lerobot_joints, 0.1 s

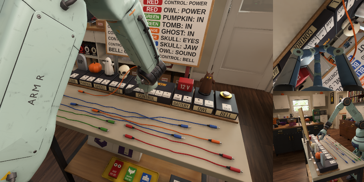R joints 14 21 115 104 29 -130, 569 -34 90, 68 28 -68, 63 25 73, 2, tips 0 -6 142, 11 2 144, -9 1 143. Torso joints 200. Base. Camera -41 -224 491, 77 30 -56, 36 -93 0
{"j1.pos": 14.0, "j2.pos": 20.7, "j3.pos": 115.2, "j4.pos": 104.3, "j5.pos": 28.6, "j6.pos": -130.1, "grip.pos": 1, "thumb_x.pos": 0.0, "thumb_y.pos": -6.4, "thumb_z.pos": 142.2, "index_x.pos": 10.5, "index_y.pos": 2.2, "index_z.pos": 143.8, "middle_x.pos": -9.4, "middle_y.pos": 0.7, "middle_z.pos": 143.4, "t1.pos": 200.0, "forward.pos": 0.0, "left.pos": 0.0, "turn_left.pos": 0.0}

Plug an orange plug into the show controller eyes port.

{"j1.pos": 13.2, "j2.pos": 20.8, "j3.pos": 115.3, "j4.pos": 107.2, "j5.pos": 27.4, "j6.pos": -133.4, "grip.pos": 0, "thumb_x.pos": 0.0, "thumb_y.pos": 1.9, "thumb_z.pos": 137.3, "index_x.pos": -8.2, "index_y.pos": -4.3, "index_z.pos": 132.0, "middle_x.pos": 9.5, "middle_y.pos": -5.8, "middle_z.pos": 131.6, "t1.pos": 200.0, "forward.pos": 0.0, "left.pos": -0.1, "turn_left.pos": 0.0}
